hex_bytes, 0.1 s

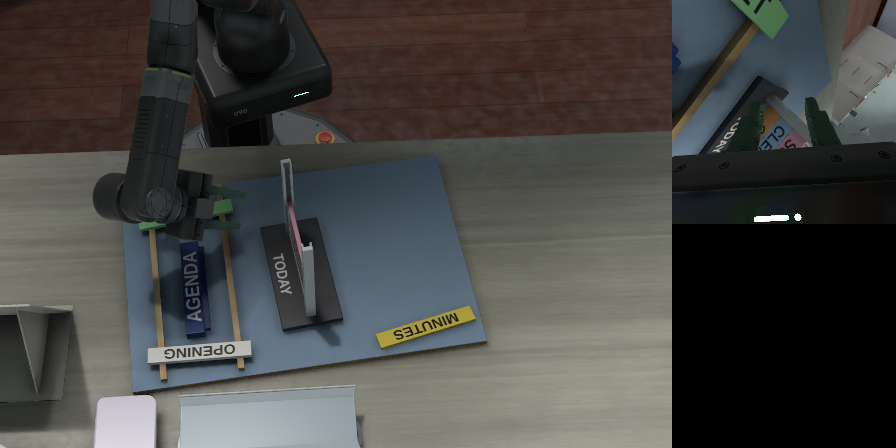R -188 1525 1153, 71 61 35, 17 -64 75, 42. Camera 1619, -1 81 59, 100 1 0

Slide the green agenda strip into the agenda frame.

85180C7FB8568847599D3
